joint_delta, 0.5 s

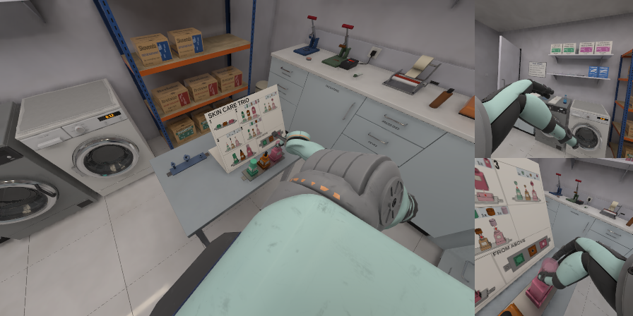R joints -37 41 23 119 32 -73 121, 237 -584 112, 48 1 -88, 4 -100 1, 24, tips 18 21 104, 14 59 105, -2 55 105. L joints -46 55 69 130 118 -44 48, 283 452 471, 65 -61 -46, -76 -51 -40, 81, tips 13 10 103, 18 -89 104, 3 -89 105. Torso joints 411. Base. Head -49 51. Camera 42 -58 658, 41 -47 -78, -75 -66 0

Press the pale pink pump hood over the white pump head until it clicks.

R498501502501502501499517t496493500i503509500m505509500 B500500500 E500500
